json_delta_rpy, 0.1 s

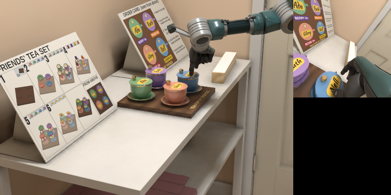R 477 -210 885, 21 -13 -97, 2 -99 14, 27, tips 16 17 125, 15 73 126, 7 44 74, -10 40 66, -21 39 59. Base. Camera -64 1401 1433, 39 -85 -36, -91 -41 -2

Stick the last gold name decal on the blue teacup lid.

{"arm": {"position": {"x": 1.3, "y": 3.6, "z": 2.7}, "rotation": {"roll": 1.9, "pitch": -0.3, "yaw": -0.5}, "grip": 0.26, "thumb": {"thumb_x": -1.3, "thumb_y": 2.6, "thumb_z": 0.5}}}
